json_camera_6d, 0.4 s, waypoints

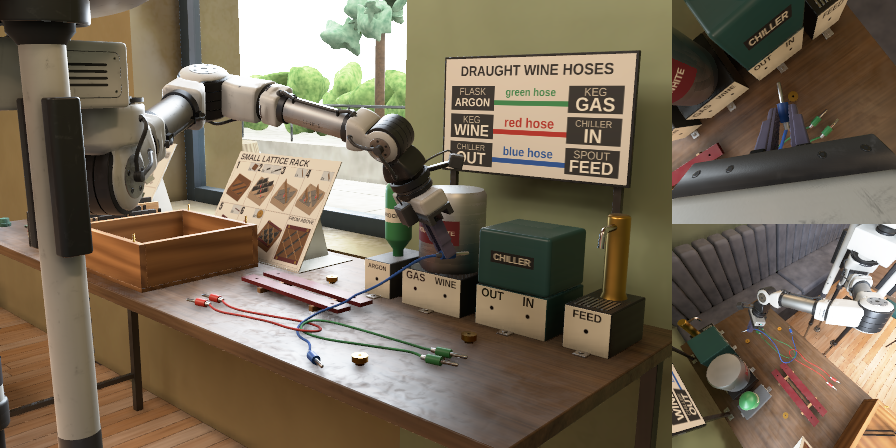R 191 43 1246, 46 82 33, 36 17 -92, 15. Base. Camera 454, 0 -98 -19
{"arm": {"position": [0.191, 0.043, 1.246], "rotation": [0.814, -0.541, 0.214, 0.356, 0.171, -0.919], "gripper": 0.015}, "base": [0.000, 0.000, 0.000]}

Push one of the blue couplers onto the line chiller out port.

{"arm": {"position": [0.216, 0.150, 1.284], "rotation": [0.627, -0.600, 0.498, 0.694, 0.138, -0.707], "gripper": 0.000}, "base": [0.000, 0.000, 0.000]}
